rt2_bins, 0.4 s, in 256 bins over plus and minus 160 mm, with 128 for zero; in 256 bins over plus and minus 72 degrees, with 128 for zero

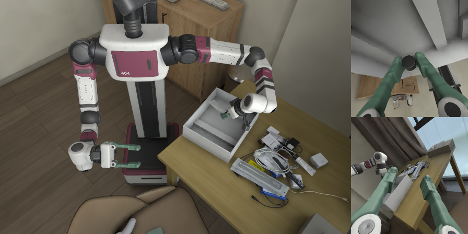R 477 17 204, 11 99 5, 67 -3 -74, 46. L 211 396 105, -42 -29 -86, 56 -83 1, 22. Camera 910 155 983, -62 1 -79, 1 100 0

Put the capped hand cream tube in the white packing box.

0 128 128 128 128 128 128 138 128 128 78 128 128 128 224
